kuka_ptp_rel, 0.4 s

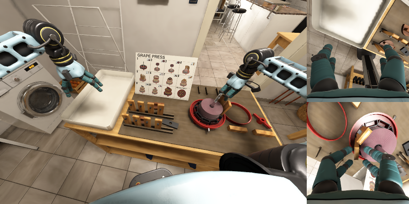R joints 92 91 -92 96 -89 89 80, 400 -512 1030, 0 2 -100, -25 97 2, 25, tips 19 -20 131, 19 21 131, -19 20 131, -19 -20 131. L joints 102 40 -90 84 -82 98 -46, 530 201 1129, 0 0 -100, 0 -100 0, 112, tips 19 66 131, 19 -66 131, -19 -66 131, -19 66 131. Torso joints 768. Base. Camera 127 -21 1461, 60 -15 -79, -25 -97 0

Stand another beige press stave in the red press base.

R: PTP_REL {A1 3.24, A2 -2.35, A3 7.09, A4 8.91, A5 3.21, A6 10.03, A7 -23.20}
R: GRIP(25.3)
L: PTP_REL {A1 -0.02, A2 -0.13, A3 -0.01, A4 -0.17, A5 -0.01, A6 0.01, A7 -0.04}
